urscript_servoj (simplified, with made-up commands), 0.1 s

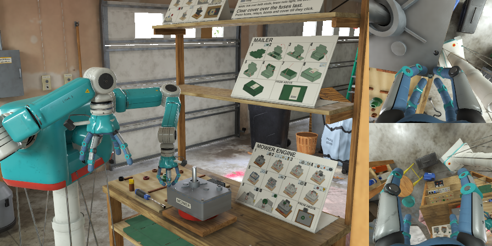R joints 73 75 -39 111 107 -113 -33, 388 -326 444, 0 1 -100, 0 100 1, 126, tips 0 -73 123, 72 0 123, 0 72 123, -72 0 123. L joints 77 64 -97 125 76 -64 -165, 347 245 156, 0 0 -100, 44 -90 0, 23, tips 0 17 122, 18 0 122, 0 -20 123, -19 0 123. Torso joints 639. Base. Camera 906 -1187 751, -31 93 -21, 95 32 -2
right: servoj([1.2762, 1.3090, -0.6791, 1.9397, 1.8607, -1.9701, -0.5774])
right: rq_move(0)
right: set_thumb([0.000, -0.073, 0.123])
right: set_index([0.072, 0.000, 0.123])
right: set_middle([0.000, 0.072, 0.123])
right: set_ring([-0.072, 0.000, 0.123])
left: servoj([1.3435, 1.1173, -1.6959, 2.1770, 1.3303, -1.1246, -2.8828])
left: rq_move(209)
left: set_thumb([0.000, 0.017, 0.122])
left: set_index([0.018, 0.000, 0.122])
left: set_middle([0.000, -0.020, 0.123])
left: set_ring([-0.019, 0.000, 0.123])
set_torso([0.639])
set_base([0.000, 0.000, 0.0000])

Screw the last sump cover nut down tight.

left: servoj([1.3284, 1.1258, -1.6618, 2.1864, 1.3353, -1.1501, -2.5913])
left: rq_move(214)
left: set_thumb([0.000, 0.015, 0.121])
left: set_index([0.014, 0.000, 0.121])
left: set_middle([0.000, -0.015, 0.121])
left: set_ring([-0.014, 0.000, 0.121])
set_base([0.000, 0.000, -0.0001])
